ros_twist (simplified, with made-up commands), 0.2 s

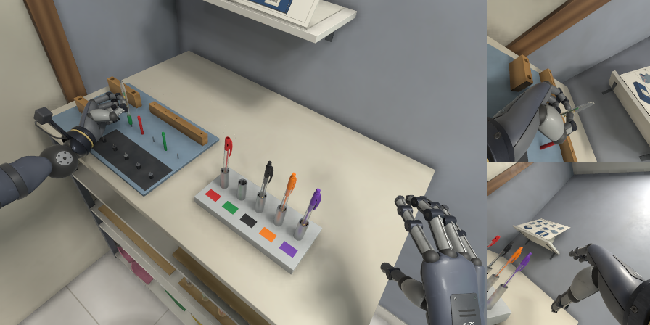R 541 -253 181, 67 61 -42, 31 28 91, 96, tips 15 -12 123, 21 106 124, 4 106 125, -13 107 122, -28 104 102. L 549 413 98, 94 -30 14, -31 -95 8, 0, tips 18 -35 107, 19 -54 108, 6 -44 64, -10 -43 57, -22 -41 52. Base. Camera 214 -182 553, 58 38 -72, 61 -79 8

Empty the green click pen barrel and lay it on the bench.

right_twist: {linear: {x: 0.000, y: 0.000, z: 0.000}, angular: {x: 0.00, y: 0.00, z: 0.00}}
right_gripper: {position: 0.096}
right_thumb: {thumb_x: 0.000, thumb_y: 0.000, thumb_z: 0.000}
right_index: {index_x: 0.000, index_y: 0.000, index_z: 0.000}
right_middle: {middle_x: 0.000, middle_y: 0.000, middle_z: 0.000}
right_ring: {ring_x: 0.000, ring_y: 0.000, ring_z: 0.000}
right_little: {little_x: 0.000, little_y: 0.000, little_z: 0.000}
left_twist: {linear: {x: 0.018, y: -0.001, z: -0.008}, angular: {x: -0.09, y: -0.10, z: 0.00}}
left_gripper: {position: 0.000}
left_thumb: {thumb_x: 0.000, thumb_y: 0.000, thumb_z: 0.000}
left_index: {index_x: 0.000, index_y: 0.000, index_z: 0.000}
left_middle: {middle_x: 0.000, middle_y: 0.000, middle_z: 0.000}
left_ring: {ring_x: 0.000, ring_y: 0.000, ring_z: 0.000}
left_little: {little_x: 0.000, little_y: 0.000, little_z: 0.000}
cmd_vel: {linear: {x: 0.000, y: 0.000}, angular: {z: 0.00}}
